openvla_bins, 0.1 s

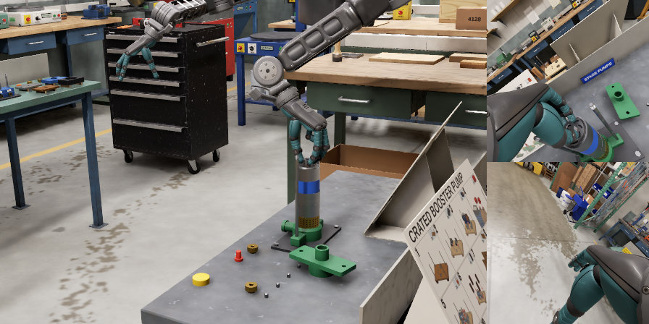R -352 -288 2196, 2 95 30, -97 9 -22, 96, tips 15 -12 123, 21 106 124, 4 106 125, -13 107 122. L 151 -9 1542, 3 95 30, -89 -11 44, 13, tips 17 -31 125, 24 -59 126, 6 -60 125, -10 -42 56. Base. Camera 663, -2 -95 -30

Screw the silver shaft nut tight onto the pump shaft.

128 128 128 128 128 128 255 128 128 128 128 128 128 128 128 128 128 128 128 128 128 128 129 167 141 0 128 128 128 128 128 128 128 128 128 128 128 128 128 128 128
